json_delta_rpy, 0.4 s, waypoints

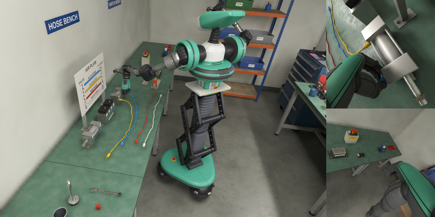R 475 -316 569, 0 0 -100, 100 0 0, 96, tips 15 -12 123, 21 106 124, 4 106 125, -13 107 122, -28 104 102. L 474 460 60, 27 -24 -93, 77 -53 35, 3, tips 15 -36 123, 25 -59 126, 6 -50 126, -10 -43 56, -22 -42 51. Base. Camera -1073 979 992, 72 -42 -56, -47 -88 6

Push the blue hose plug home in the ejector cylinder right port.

{"right": {"position": {"x": 1.6, "y": 1.1, "z": -0.3}, "rotation": {"roll": -0.1, "pitch": 0.1, "yaw": 0.0}}, "left": {"position": {"x": -0.5, "y": -3.6, "z": -2.4}, "rotation": {"roll": 0.0, "pitch": -0.2, "yaw": 0.0}, "grip": 0.00, "thumb": {"thumb_x": 10.3, "thumb_y": -53.2, "thumb_z": -40.1}, "index": {"index_x": -8.2, "index_y": 33.3, "index_z": -18.9}, "middle": {"middle_x": -3.6, "middle_y": 30.0, "middle_z": -23.3}, "ring": {"ring_x": -0.1, "ring_y": -0.3, "ring_z": -0.1}, "little": {"little_x": 0.3, "little_y": 0.0, "little_z": -0.1}}, "base": {"forward": 0.1, "left": 0.1, "turn_left": 0.0}}
